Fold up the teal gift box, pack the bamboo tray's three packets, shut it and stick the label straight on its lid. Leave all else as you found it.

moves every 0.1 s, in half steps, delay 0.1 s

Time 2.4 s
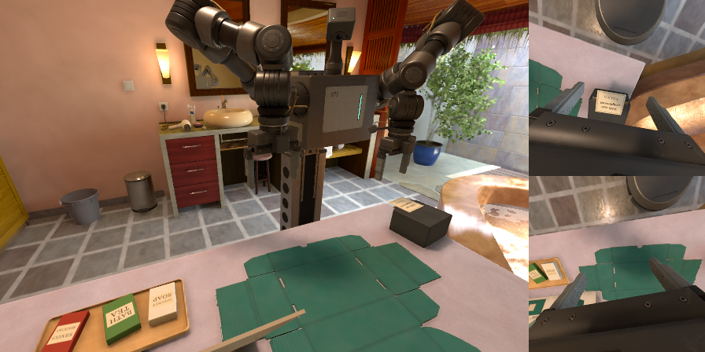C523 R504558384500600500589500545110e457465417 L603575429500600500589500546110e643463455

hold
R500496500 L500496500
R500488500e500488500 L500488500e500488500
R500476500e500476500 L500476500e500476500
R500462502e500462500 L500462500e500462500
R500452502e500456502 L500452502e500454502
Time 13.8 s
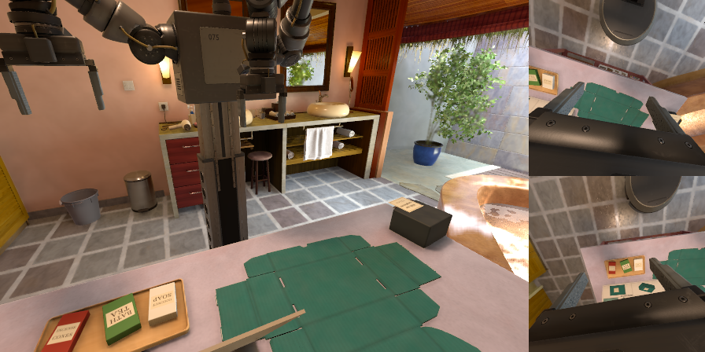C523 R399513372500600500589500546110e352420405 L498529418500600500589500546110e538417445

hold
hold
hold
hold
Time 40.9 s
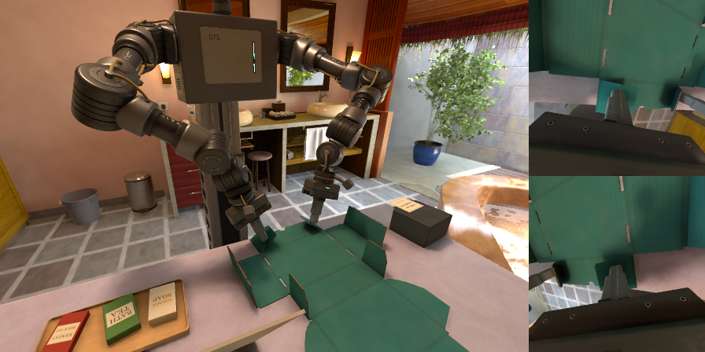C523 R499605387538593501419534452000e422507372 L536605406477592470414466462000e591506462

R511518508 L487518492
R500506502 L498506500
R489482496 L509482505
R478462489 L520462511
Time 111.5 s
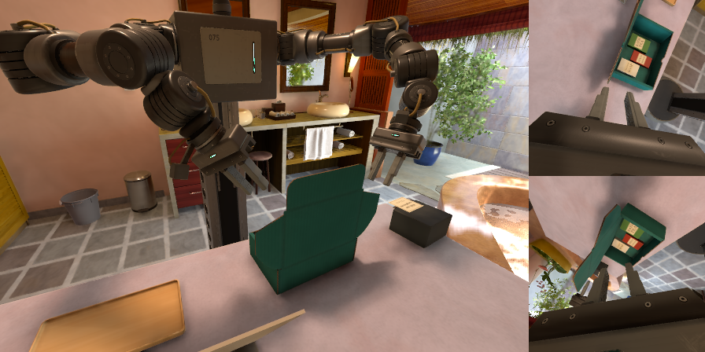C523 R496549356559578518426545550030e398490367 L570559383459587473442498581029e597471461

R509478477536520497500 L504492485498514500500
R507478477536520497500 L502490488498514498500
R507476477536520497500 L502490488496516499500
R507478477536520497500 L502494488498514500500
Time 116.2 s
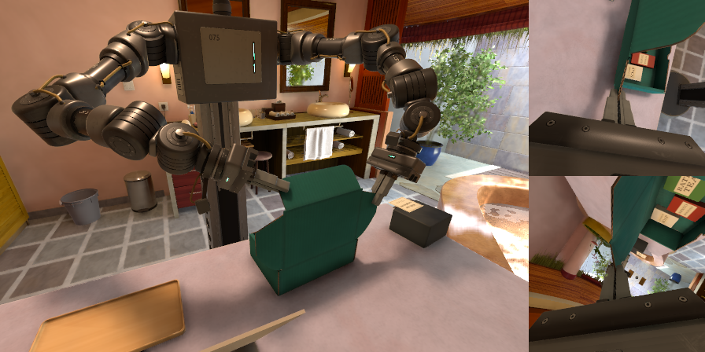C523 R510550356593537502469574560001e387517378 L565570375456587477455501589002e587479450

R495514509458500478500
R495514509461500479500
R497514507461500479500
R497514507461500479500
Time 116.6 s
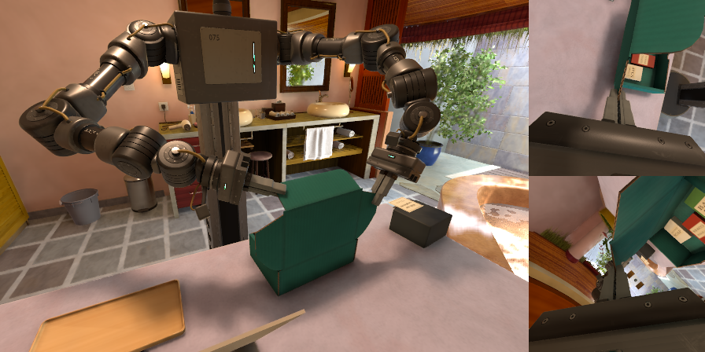C523 R509552358597525495479589541001e384523383 L564570375456587477455501589002e587479450

R499514504461500479500
R499514504461500479500
R498514502461500479500
R500516502461500481500
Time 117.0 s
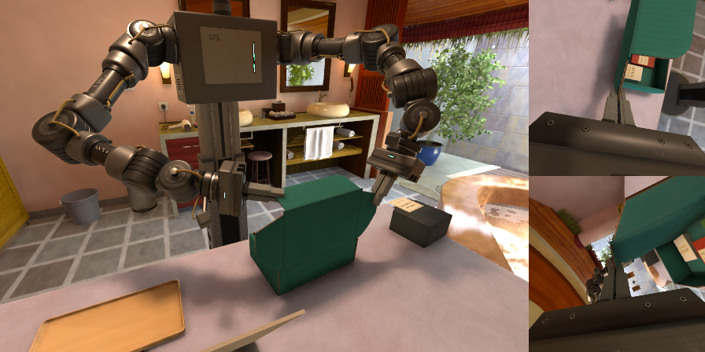C523 R509555358599508490494599513001e383531389 L564570375456587477455501589002e587479450

R500516502459500480500
R500516502461500479500
R500516500461500479500
R502514498461500481500
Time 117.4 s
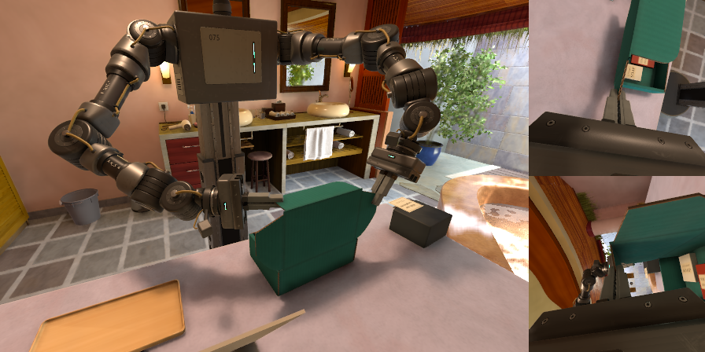C523 R509558359599491490507599487001e387537393 L564570375456587477455500589002e587479450

R504514497459500482500
R503514495459500482500
R503514495461500479500
R503516495461500479500
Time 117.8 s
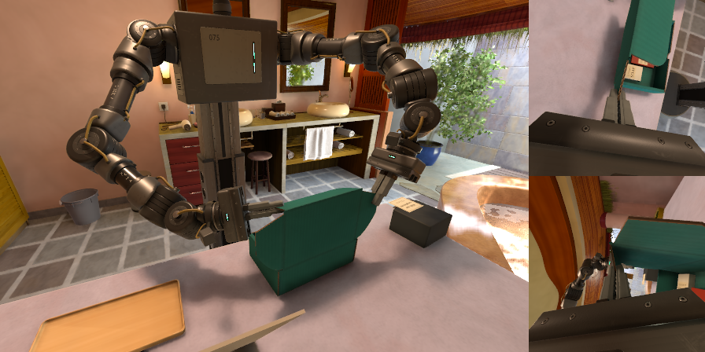C523 R509561358597476495520590462001e395542396 L564570375456587477455500589002e587479450

R503514495463502481516
R503508495474502488500
hold
R500502498498500500500
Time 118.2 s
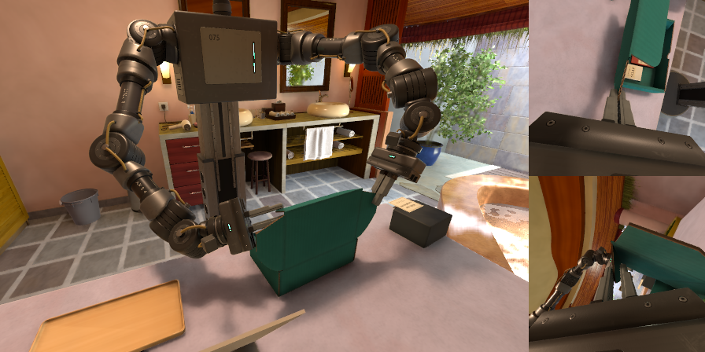C523 R510563357594467499528580446018e403544398 L565570375456587477455500589002e587479450

R500502500
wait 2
R464508503513500506500
R430512506520500513509
R424510495509494519500
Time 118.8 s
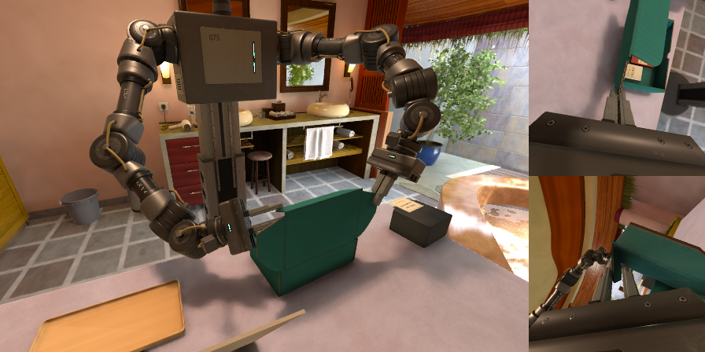C523 R507564357595469498526583450018e396544398 L565570375456587478455500589002e586479449

R445502484487486520500
R468496474473482522500
R476498473469480523500 L504500499
R478496475469480523500
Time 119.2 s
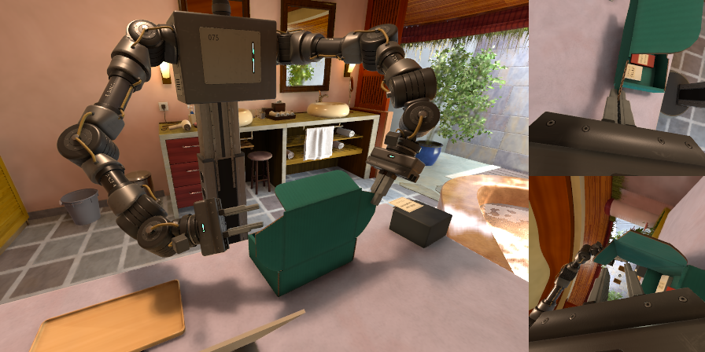C523 R497564355598481506519582447027e389536392 L564570375456587478455500589002e586479449

R479494479467480521500
R484494484467480521500
R490492485469480521500
R494492487469480523500
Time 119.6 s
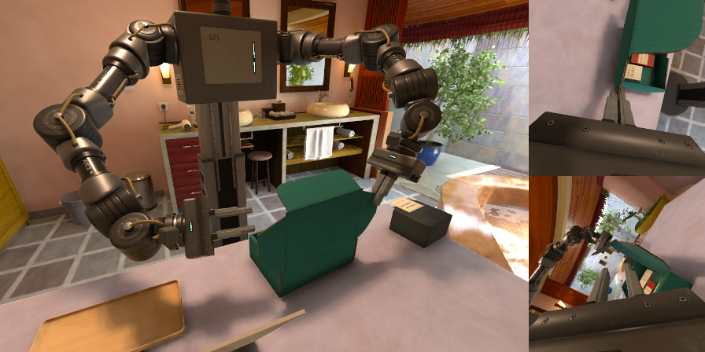C523 R493563350597500523516570431027e389521380 L564570375456587478455500589002e587479450

R496492488469480523500
R496492488469480523500
R494490487467480523500
R494492487469480523500
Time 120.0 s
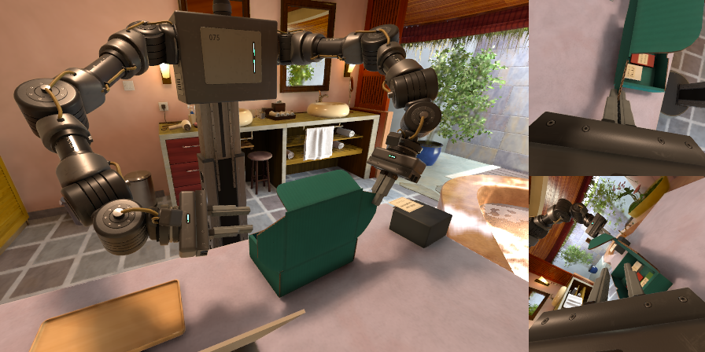C523 R492562348593517532516559421027e392511374 L565570375456587478455500589002e587479449

R494492487469480521500
R494492487469480521500
R494490485467480523500
R492490485469482523500
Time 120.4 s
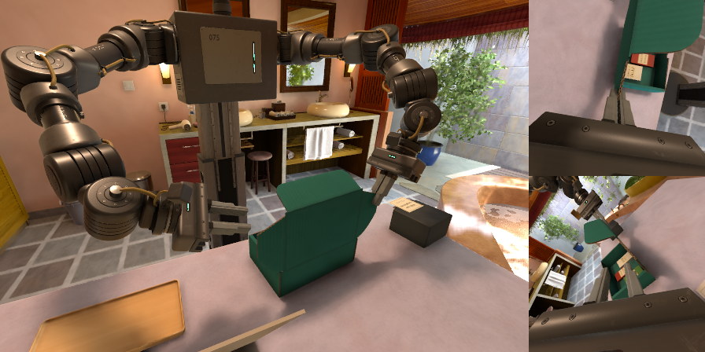C523 R490561345585538538520543412027e396497369 L565570375456587478455500589002e587479449

R494490485469480523500
R494494485469480521500
R496492484467480521500
R498496486467482523500
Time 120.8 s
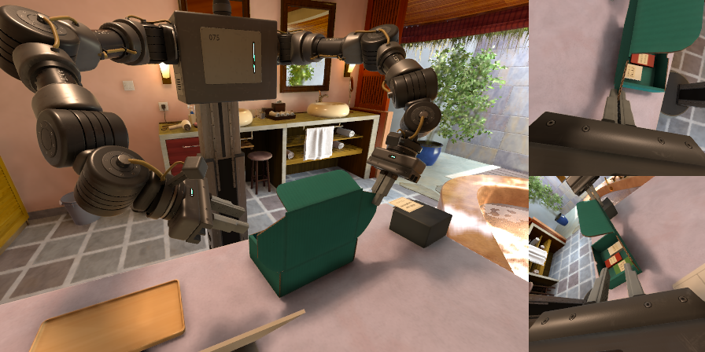C523 R489559342573557538527528408027e403484366 L565570375456587478455500589002e587479449

R504498489469482523500e544448498
R511502492469480523500e548464499
R518502495469480521500e547472503
R518504497469480523500e551474501
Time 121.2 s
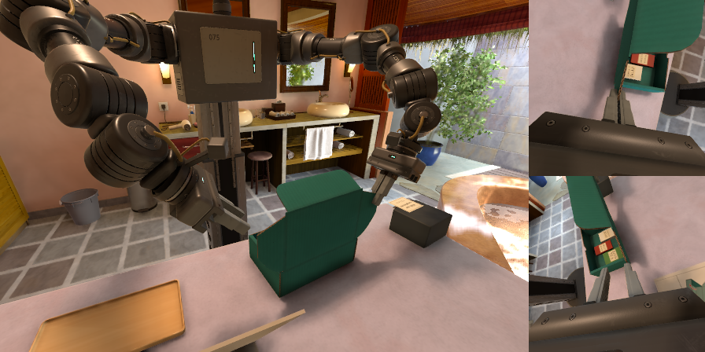C523 R490559339557576531537510408027e413472365 L565570375456587478455500589002e586479449

R518504497471482520500e550476507
R512502498480488515500e535484503
hold
hold
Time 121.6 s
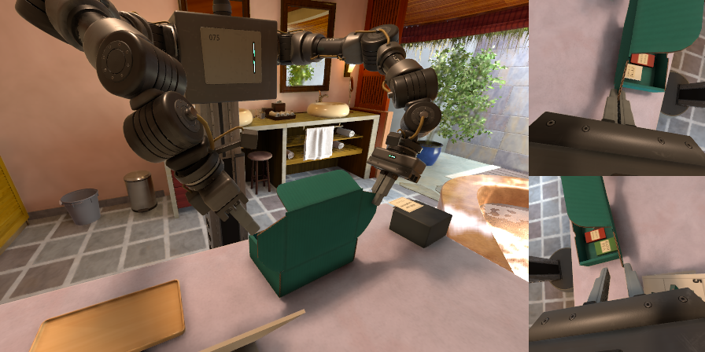C523 R493559339545586523545500411027e419469365 L565570375456587478455500589002e587479449

hold
hold
R518526499500496500491
R536552499500494500500
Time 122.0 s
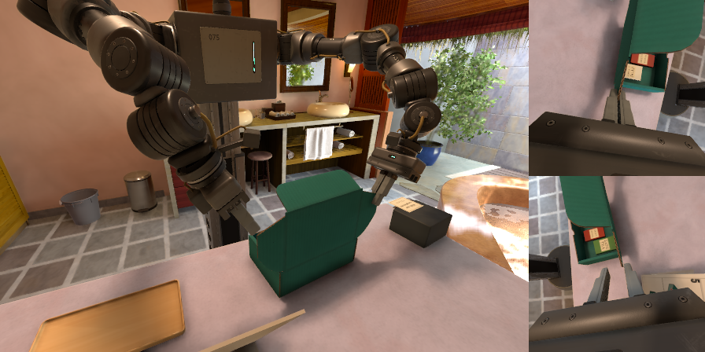C523 R493559339544587523546500411027e421470366 L564570375456587478455500589002e586479449

R539560504500494500500
R527544506
R511524504
hold
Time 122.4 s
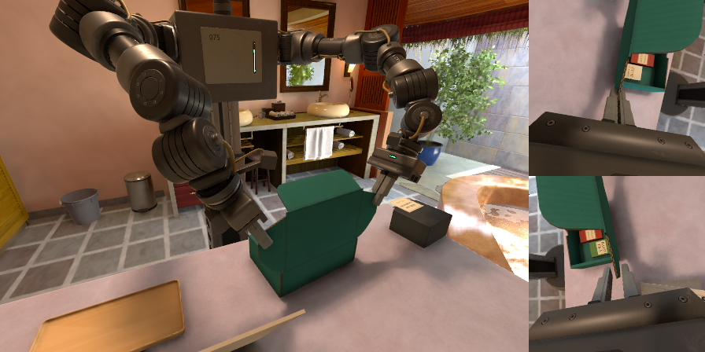C523 R499569339543587524549500413018e429478367 L565570375455587478455499589002e586479449

R498500500
R500498500500500500482
hold
hold
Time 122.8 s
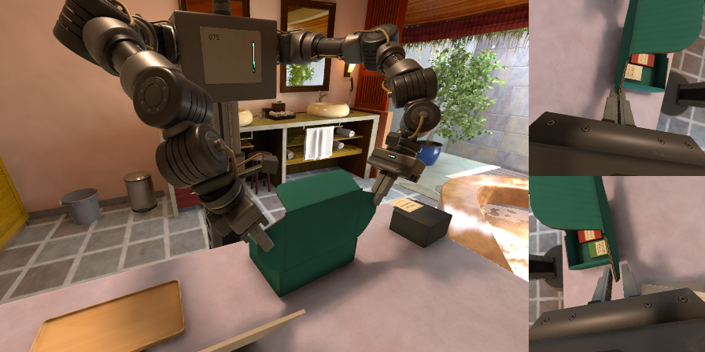C523 R499570339544587524548500413018e429478367 L565570375456587478455500589002e586479449

hold
hold
hold
hold
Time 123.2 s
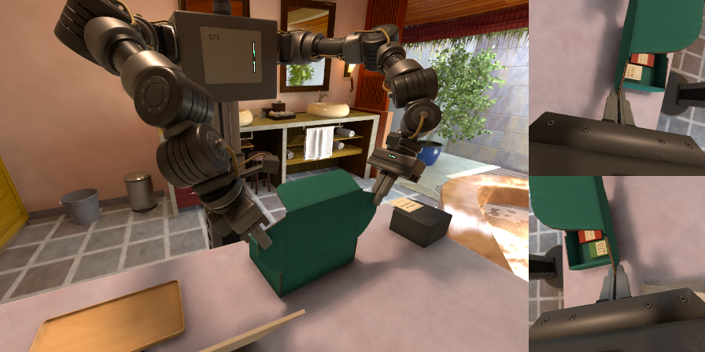C523 R499570339543587524549500413002e429478367 L565570375456587478455500589002e586479449

hold
R499500504500508500500 L499498504500490500500
R497500507500518500500 L495498507500480500500
R495498509500522500500 L495498507500474500500
R496498511500524500500 L493500509498472502500
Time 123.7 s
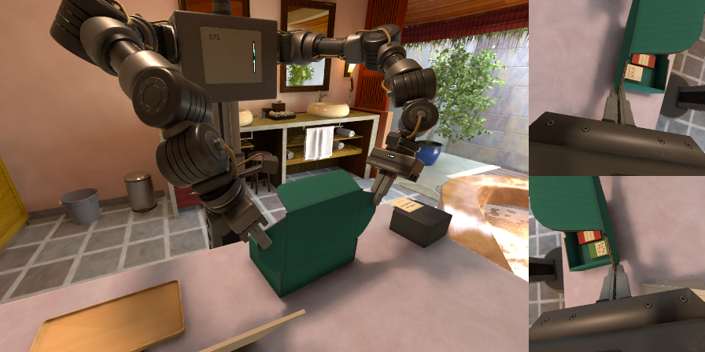C523 R499570340545587522544500410002e427478367 L564570376457587475449500586002e589479451

R496498513500530498500 L493500509498466502500
R496500515500538498500 L490500512498460502500
R496500517502544498500 L488498512500456502500
R499500518502544498500 L486498512500456502500e522506527
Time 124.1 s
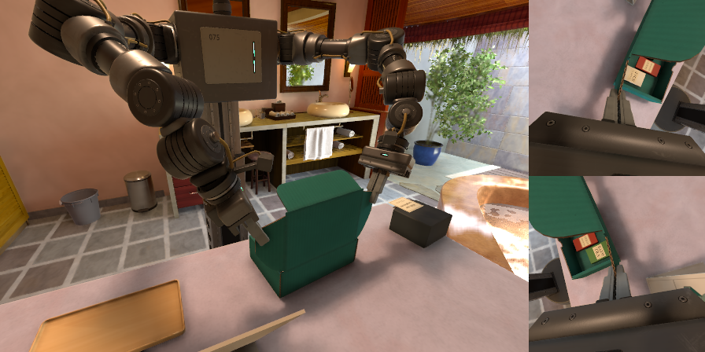C523 R498570342548587512525499403002e418477365 L563570378464587466432501573002e594479457

R499498518502544500500 L485500510500456502500e515504520
R501500518500544500500 L485500510498456502500e512506516
R501500518500544498500 L483500509498456500500
R501502520497544496500 L481502511496458501500
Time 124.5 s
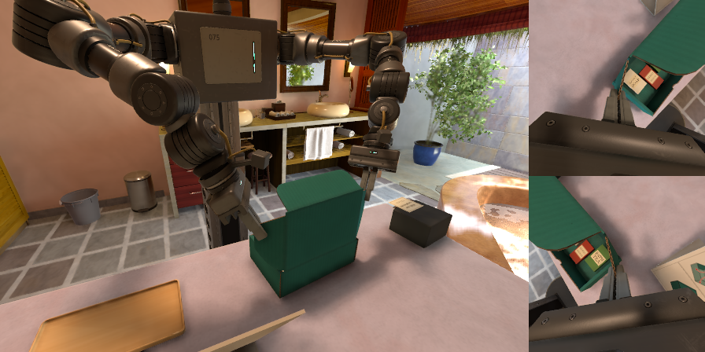C523 R498570346550587495492499400002e410479365 L560570380477587456411501546002e598481462

R501502520497542496500 L481502509494458501500
R503502522497542496500 L481502509494458499500
R503504522495542495500 L479502509494458499500
R503504524493542493500 L479504509492458499500
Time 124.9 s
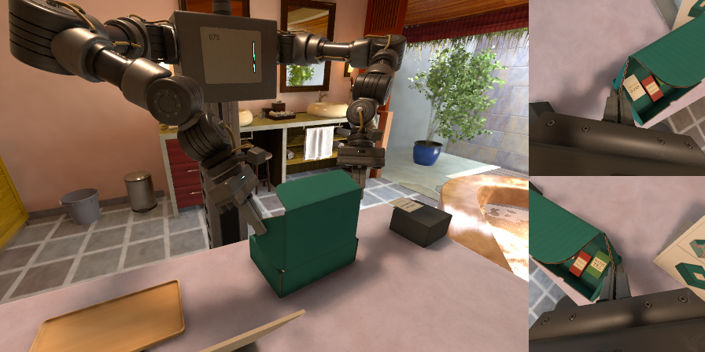C523 R498570350548585479464497407002e409482365 L557570382492585448402503519002e597483461

R505504521493542493500 L479506507490458499500
R505504521493542491500 L479506507490458497500
R507506521495542491500 L479506505488458500500
R507506519495542491500 L479506505488458500500
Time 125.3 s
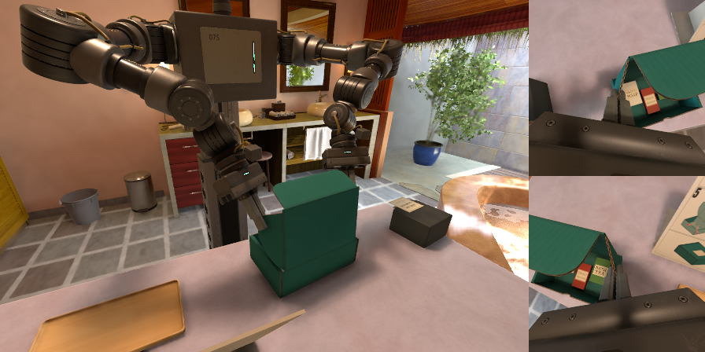C523 R499571353544582464441496419002e412485366 L553571383507582443400504494002e594487458

R509506519494542489500e552522509 L478506503488458500500e456526460
R509508519492540489500 L478508503486460500500e448528459
R507510521488538486500 L480512505482462499500
R503514524485534482500 L481516509477466495500
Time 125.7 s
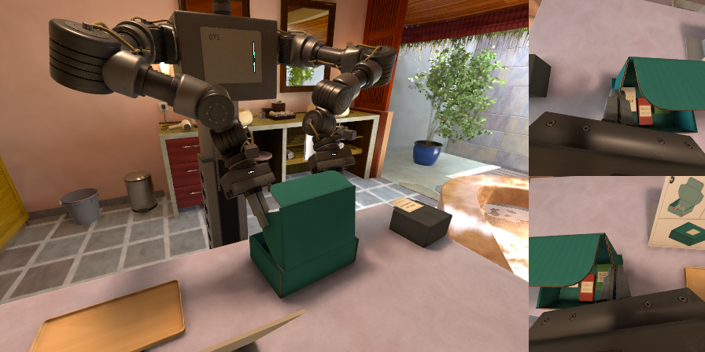C523 R500572357537577448421497439002e422490367 L549572384524577441406503466002e585492451

R499520524479526479500 L480520515471474492500
R496524525473518478500 L482524517466482487500
R493526523471508480500 L484526516465492485500
R491524520473502484500 L488524516469498484500e477558511
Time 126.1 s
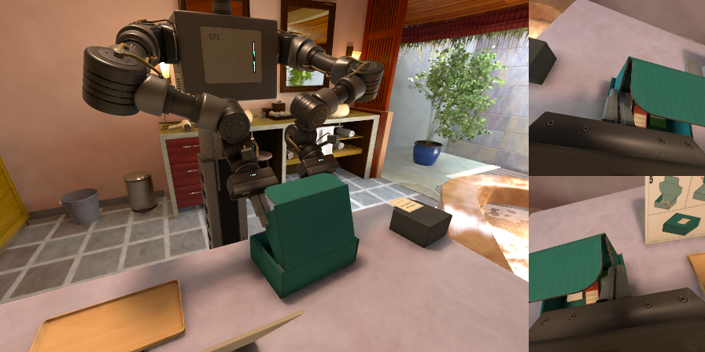C523 R500575361536563431411501455002e429500371 L546575386539564433414499449002e575503447

R494520515478500487500 L492520513476500487500e483538509
R496518513482500490500 L496518513482500488500e482526503
R499510506489500494500 L497510507489500494500
hold
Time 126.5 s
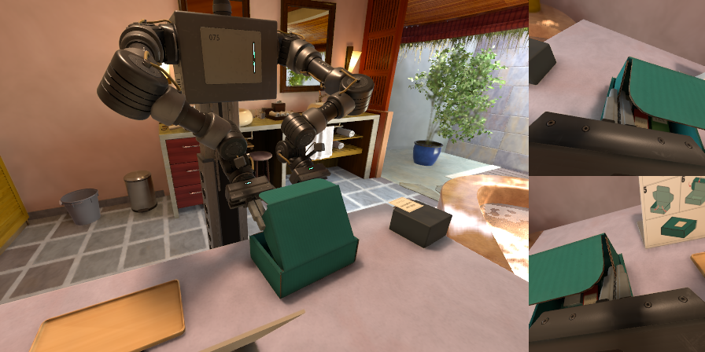C523 R499579364540546421410503456002e438501374 L544579389545546424415497448002e570512448

hold
hold
hold
R500500500500500500512
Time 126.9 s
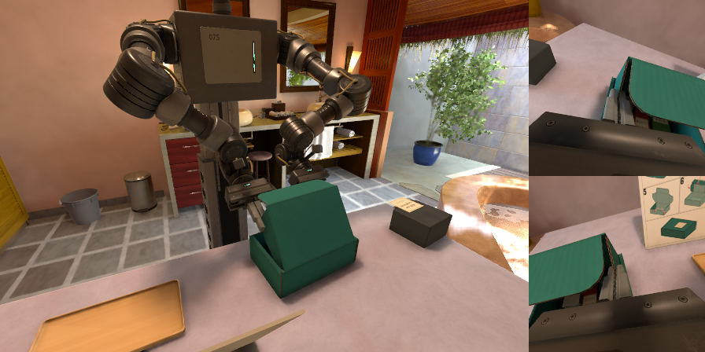C523 R499580364540545421410503456002e438501374 L544580389545545423415497448002e570512448

hold
hold
hold
R493514509505498503500
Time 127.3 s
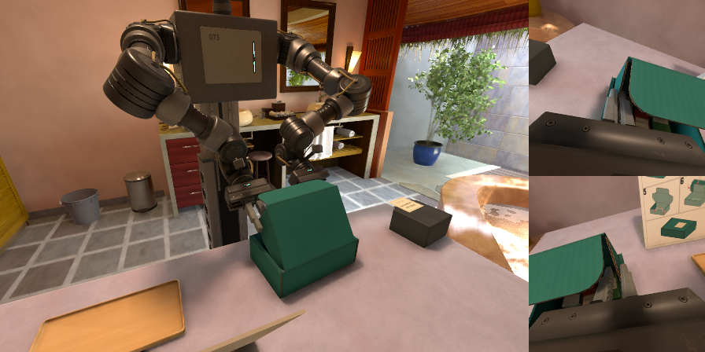C523 R499580364540545420410503456014e438501374 L544580389545546423415497448002e570512448

R483536525512494510500
R480544529512494512500
R486528518507496509500e481510497
Re471506492
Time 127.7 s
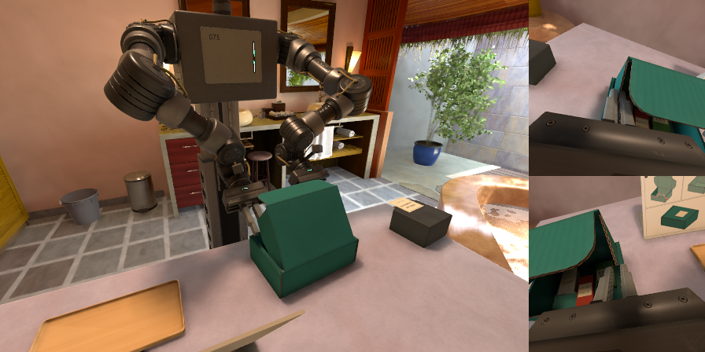C523 R496586368540552425412500453014e438502374 L544580389545546423415497448002e570512448

Re468502490
hold
Re483502496
Re481506497
